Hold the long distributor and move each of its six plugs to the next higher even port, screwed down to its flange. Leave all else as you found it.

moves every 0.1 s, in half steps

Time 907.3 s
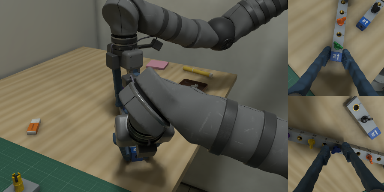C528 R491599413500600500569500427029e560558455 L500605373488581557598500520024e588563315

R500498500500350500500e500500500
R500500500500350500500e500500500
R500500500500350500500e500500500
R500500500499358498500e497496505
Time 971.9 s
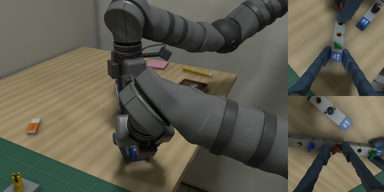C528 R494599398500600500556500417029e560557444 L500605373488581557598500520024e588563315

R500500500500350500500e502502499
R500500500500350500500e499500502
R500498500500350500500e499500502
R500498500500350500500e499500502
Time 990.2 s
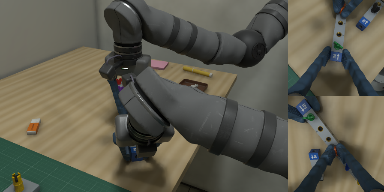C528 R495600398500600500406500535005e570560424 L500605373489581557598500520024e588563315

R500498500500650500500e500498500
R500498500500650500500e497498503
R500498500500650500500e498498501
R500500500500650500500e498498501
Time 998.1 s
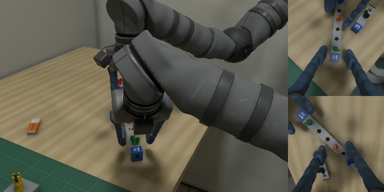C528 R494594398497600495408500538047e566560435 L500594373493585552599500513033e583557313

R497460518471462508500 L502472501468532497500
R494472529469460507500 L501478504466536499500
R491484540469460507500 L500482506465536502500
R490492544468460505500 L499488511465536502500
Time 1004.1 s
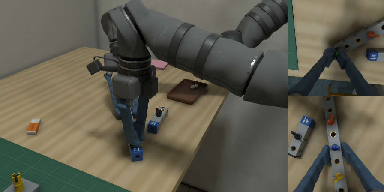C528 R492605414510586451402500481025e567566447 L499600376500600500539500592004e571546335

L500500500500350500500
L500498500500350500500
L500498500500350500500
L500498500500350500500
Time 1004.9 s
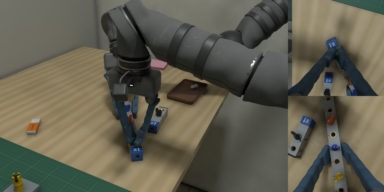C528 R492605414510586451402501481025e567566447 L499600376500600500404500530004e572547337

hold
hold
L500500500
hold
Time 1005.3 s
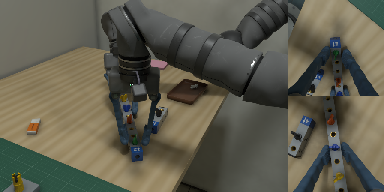C528 R492605414510586451402500481025e567566447 L499600376500600500400500505029e572547337

L500500500500508500500
L500500500500546500500
L500500500500592500500
L499500498500628500500
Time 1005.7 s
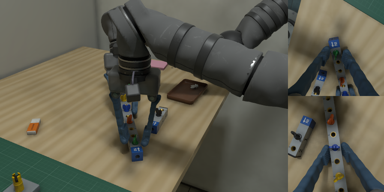C528 R492605414510586451402500481025e567566447 L499600376500600500403500524029e572547337

L500500500500644500500
L500500500500648500500
L500500500500650500500
L500500500500650500500
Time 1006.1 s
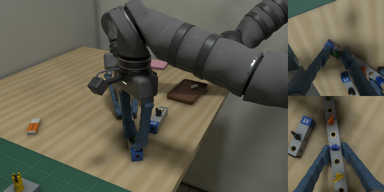C528 R492605414510586451402500481025e567566447 L499600376500600500451500587029e572546336

L500500500500650500500
L500500500500650500500
L500500500500650500500
L500500500499650498500
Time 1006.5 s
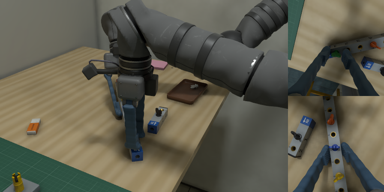C528 R492605414510586451402500481025e567566447 L499600376500600500532500595029e571546335

L500500500499650498500
L500500500500650500500
L500500500500650500500
L500500500500650500500
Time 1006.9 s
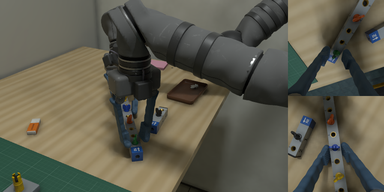C528 R492605414510586451402500481025e567566447 L499600376500600500592500540029e571545335

L500500500500650500500
L500500500500650500500
L500500500500650500500
L500500500500650500500
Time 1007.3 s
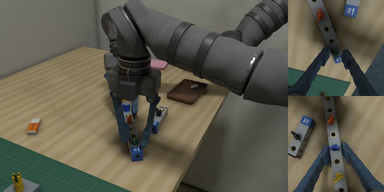C528 R492605414510586451402500481025e567566447 L499600376500600500591500459029e571545335

L500500500500650500500
L500500500500650500500
L500500500500650500500
L500500500500650500500
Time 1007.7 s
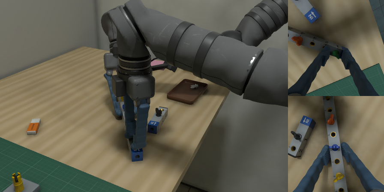C528 R492605414510586451402500481025e567566447 L499600376500600500530500405029e571545335

L500500500500650500500
L500500500500650500500
L498500501500650500500
L498500501500650500500
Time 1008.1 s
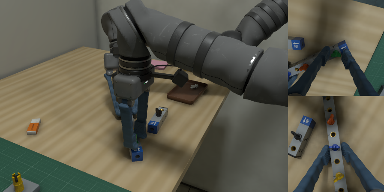C528 R492605414510586451402500481025e567566447 L499600376500600500449500414029e571545334

L500500500500642500500
L500500500502604499500
hold
L500500500500522500500
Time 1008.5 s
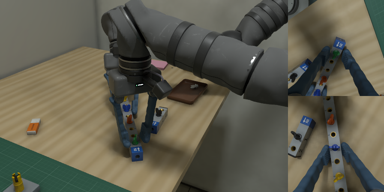C528 R492605414510586451402500481025e567566447 L499600376500600500408500461029e571544334

L500500500500506500471
hold
L500500500
hold
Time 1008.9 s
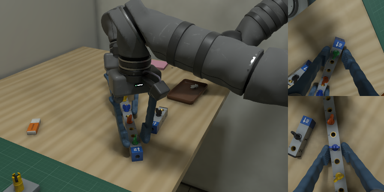C528 R492605414510586451402500481025e567566447 L499600376500600500407500464024e571544334

hold
hold
hold
hold
L500498500500454500500
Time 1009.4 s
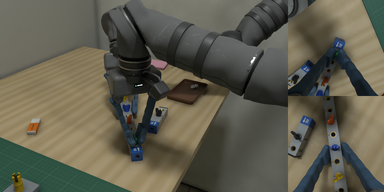C528 R492605414510586451402500481025e567566447 L499600376500600500407500464004e571544334

L500498500500406500500
L500498500500368500500
L500498500500354500500
L500498500500352500500
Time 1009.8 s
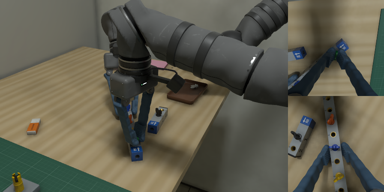C528 R492605414510586451402500481025e567566447 L499600376500600500443500418004e571544334

R500500500 L500498500500350500500
L500498500500350500500
L500498500500350500500
L500500500500350500500
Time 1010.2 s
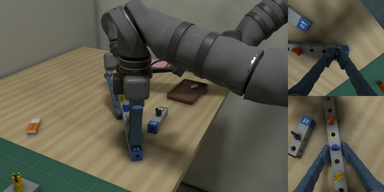C528 R492605414510586451402501481025e567566447 L499600376500600500522500403004e571545334

L499500498500350500500
L499500498500350500500
L499498498499350498500e500504508
L500498500499350498500
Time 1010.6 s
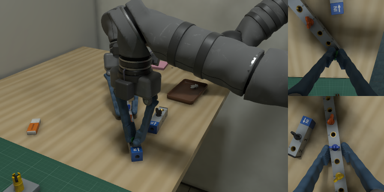C528 R492605414510586451402500481025e567566447 L499600376500600500587500451004e571545334

L500498500499350498500
L500500500500350500500
L499500498500350500500
L499500498500348500500
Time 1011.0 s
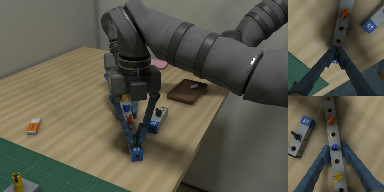C528 R492605414510586451402501481025e567566447 L499600376500600500595500532004e571545335

L499498498500348500500
L500498500500350500500
L500498500500350500500
L500498500500350500500
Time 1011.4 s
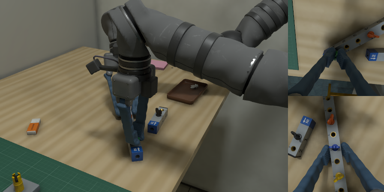C528 R492605414510586451402500481025e567566447 L499600376500600500539500592004e571546336

L502500499500350500500
L502500499500350500500
L500500500500350500500
L500498500500350500500
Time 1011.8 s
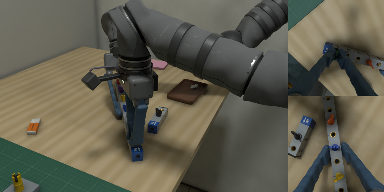C528 R492605414510586451402500480025e567566447 L499600376500600500458500591004e572546336

L500498500500350500500
L500498500500350500500
L500498500500358500523
L500498500500396500500
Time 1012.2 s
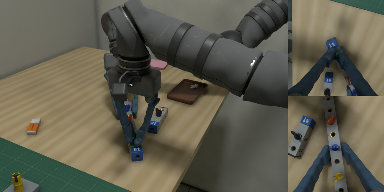C528 R492605414510586451402500481025e567566447 L499600376500600500405500530004e572546337

hold
L500498500501478502500
hold
hold
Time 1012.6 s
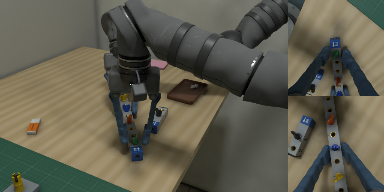C528 R492605414510586451402500481025e567566447 L499600376500600500400500505029e572547336

L500502500500508500500
L500502500500546500500
L500500500500592500500
L500498500500628500500
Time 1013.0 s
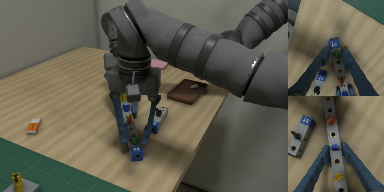C528 R492605414510586451402500481025e567566447 L499600376500600500403500524029e572547336

L500498500500644500500
L500500500500648500500
L500500500500650500500
L500500500500650500500
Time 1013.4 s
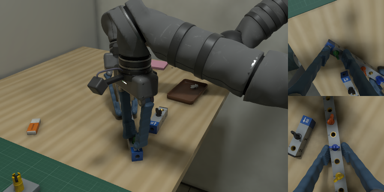C528 R492605414510586451402500481025e567566447 L499600376500600500451500587029e572546336

L500500500500650500500
L500500500500650500500
L500500500500650500500
L500500500498650501500
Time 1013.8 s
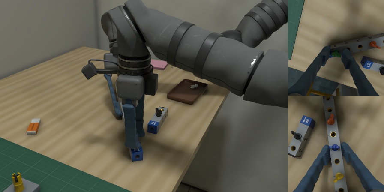C528 R492605414510586451402500481025e567566447 L499599376500600501532499595029e571546335

L500500500498650501500
L500502500500650500500
L500500500500650500500
L500500500500650500500
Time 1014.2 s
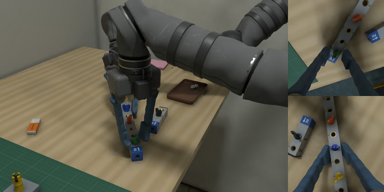C528 R492605414510586451402500481025e567566447 L499600376500600500592500540029e571545335

L500500500500650500500
L500500500500650500500
L500500500500650500500
L500500500500650500500
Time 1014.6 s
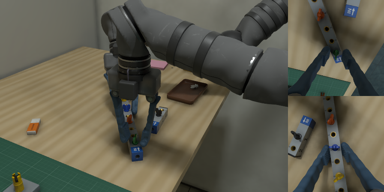C528 R492605414510586451402500481025e567566447 L499600376500600500591500459029e571545335

L500500500500650500500
L500500500500650500500
L500500500500650500500
L500500500500650500500
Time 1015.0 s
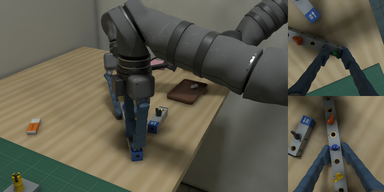C528 R492605414510586451402500481025e567566447 L499600376500600500530500405029e571544335

L500500500500650500500
L500500500500650500500
L500500500500650500500
L500500500502650499500
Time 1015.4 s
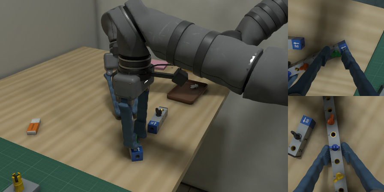C528 R492605414510586451402500481025e567566447 L499600376500600499449500414029e571544334

L500500500502642499500
L500500500502604499500
L500500500500558500500
hold
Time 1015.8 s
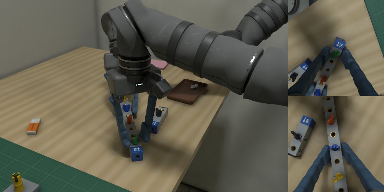C528 R492605414510586451402500481025e567566447 L499600376500600500408500461029e571544334

L500500500500506500471
hold
hold
hold
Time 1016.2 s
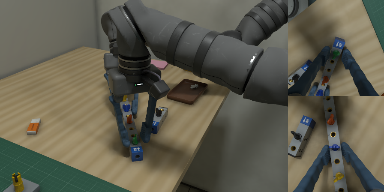C528 R492605414510586451402500481025e567566447 L499600376500600500407500464029e571544334

hold
hold
hold
hold
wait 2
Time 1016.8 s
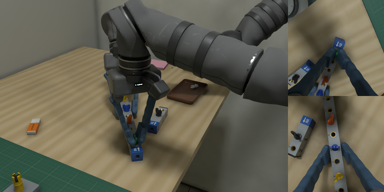C528 R492605414510586451402500481025e567566447 L499600376500600500407500464004e571544334

L500498500500454500500
L500498500500406500500
L500498500500368500500
L498498501500354500500
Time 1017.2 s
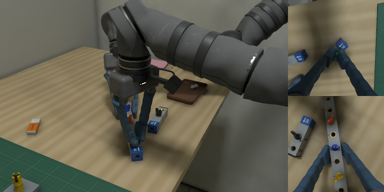C528 R492605414510586451402500481025e567566447 L499600376500600500435500424004e571544334

L498498501500352500500
L500498500498350501500
L500498500498350501500
L500500500498350501500
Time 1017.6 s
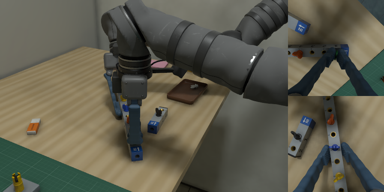C528 R492605414510586451402500481025e567566447 L499600376500600500512500401004e571544334

L500500500500350500500
L500500500500350500500
L500498500500350500500
L500498500500350500500
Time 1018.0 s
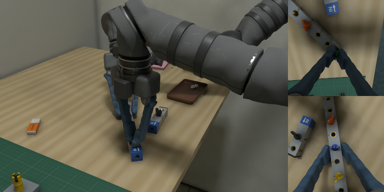C528 R492605414510586451402500481025e567566447 L499600376500600500582500442004e571544334

L500498500500350500500e502504506
L500498500500350500500
L500500500500350500500
L500500500500350500500
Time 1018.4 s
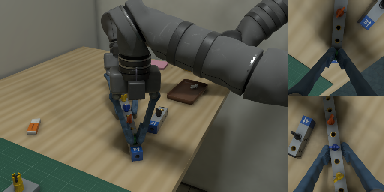C528 R492605414510586451402500481025e567566447 L499600376500600500598500522004e571545335

L500500500500350500500
L500498500500350500500
L500498500500350500500
L500498500500348500500
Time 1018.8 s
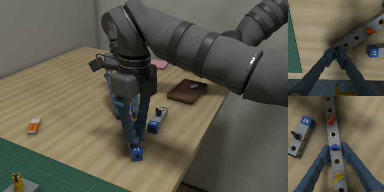C528 R492605414510586451402500481025e567566447 L499599376500600500549500587004e571545335

L500500500502348499500
L500500500502350499500
L500500500500350500500
L500498500500350500500
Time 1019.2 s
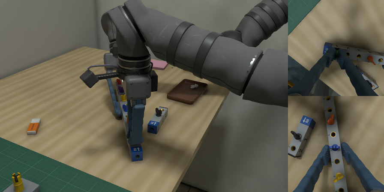C528 R492605414510586451402500481025e567566447 L499600376500600500468500595004e571545336

L500498500500350500500
L500498500500350500500
L500498500500350500500
L500500500500358500523
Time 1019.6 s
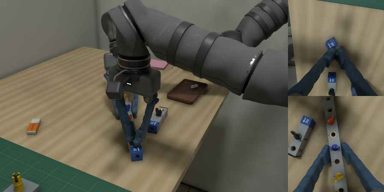C528 R492605414510586451402500481025e567566447 L499599376500600500408500539004e571546336

L500500500500396500500
L500500500500442500500
hold
hold
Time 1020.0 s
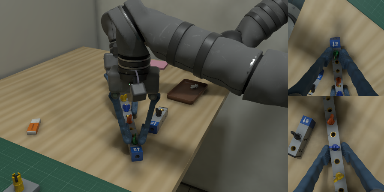C528 R492605414510586451402500481025e567566447 L499599376500600500400500505026e571546336

hold
L500500500500508500500
L500500500500546500500
L500500500500590500500
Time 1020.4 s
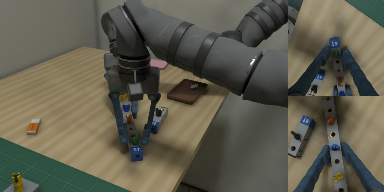C528 R492605414510586451402500481025e567566447 L499599376500600500401500517029e571546336

L500500500500628500500
L500500500500644500500
L500500500500648500500
L500500500500650500500
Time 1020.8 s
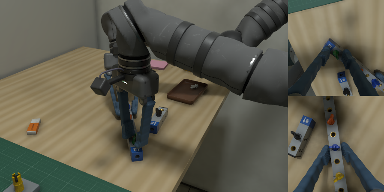C528 R492605414510586451402500481025e567566447 L499599376500600500442500581029e571546336

L500500500500650500500
L500500500500650500500
L500500500500650500500
L500500500500650500500
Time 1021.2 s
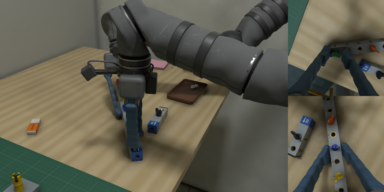C528 R492605414510586451402500481025e567566447 L499599376500600500521500598029e571545335

L500500500500650500500
L500500500500650500500
L500500500500650500500
L500500500500650500500
